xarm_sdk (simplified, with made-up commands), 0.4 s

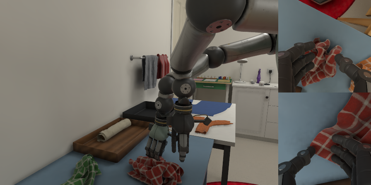R 558 137 19, 11 2 -99, 19 98 4, 29, tips 0 -27 145, 23 23 146, 0 19 147, -23 20 147. L 429 242 113, 0 0 -100, -35 94 0, 38, tips 0 29 145, 23 -27 147, 0 -27 147, -23 -27 147. Camera 283 869 448, 43 -88 -19, -90 -44 0
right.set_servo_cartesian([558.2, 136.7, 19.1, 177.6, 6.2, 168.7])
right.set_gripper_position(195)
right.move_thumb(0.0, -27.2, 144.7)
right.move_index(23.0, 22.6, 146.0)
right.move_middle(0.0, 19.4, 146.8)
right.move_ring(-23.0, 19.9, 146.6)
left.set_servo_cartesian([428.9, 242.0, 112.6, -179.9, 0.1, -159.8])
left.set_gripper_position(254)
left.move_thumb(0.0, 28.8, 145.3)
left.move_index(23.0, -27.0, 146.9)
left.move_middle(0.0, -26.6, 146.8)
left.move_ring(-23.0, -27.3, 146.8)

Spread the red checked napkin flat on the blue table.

right.set_servo_cartesian([558.3, 142.1, 15.3, 177.2, 6.0, 168.7])
right.set_gripper_position(113)
right.move_thumb(0.0, -21.2, 144.7)
right.move_index(23.0, 16.3, 146.6)
right.move_middle(0.0, 11.7, 146.8)
right.move_ring(-23.0, 12.2, 146.7)
left.set_servo_cartesian([429.1, 242.3, 112.6, -179.9, 0.0, -159.8])
left.set_gripper_position(257)
left.move_thumb(0.0, 29.0, 145.3)
left.move_index(23.0, -27.1, 146.9)
left.move_middle(0.0, -26.2, 146.8)
left.move_ring(-23.0, -27.4, 146.7)
